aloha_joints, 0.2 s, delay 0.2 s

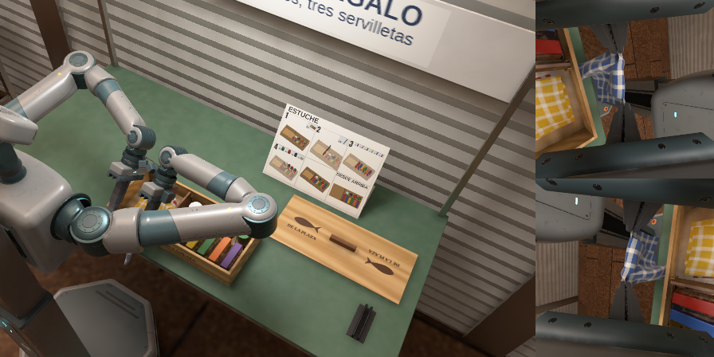R joints 98 57 -98 143 132 -87 -2, 222 -240 169, -66 5 -75, 75 -7 -66, 2. L joints 99 -1 -97 113 137 -70 9, 231 -109 169, -66 4 -75, -75 2 66, 2. Torso joints 694. Base. Camera -308 -882 1390, 59 26 -77, 49 -87 8
[1.732, -0.013, -1.701, 1.969, 2.394, -1.216, 0.155, 0.01, 1.706, 0.998, -1.710, 2.495, 2.309, -1.522, -0.037, 0.01, 0.694, 0.000, 0.000, 0.000]

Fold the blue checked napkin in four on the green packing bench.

[1.776, 0.045, -1.750, 2.031, 2.308, -1.179, 0.163, 0.02, 1.716, 0.902, -1.730, 2.477, 2.204, -1.467, -0.005, 0.02, 0.694, 0.000, 0.000, 0.000]
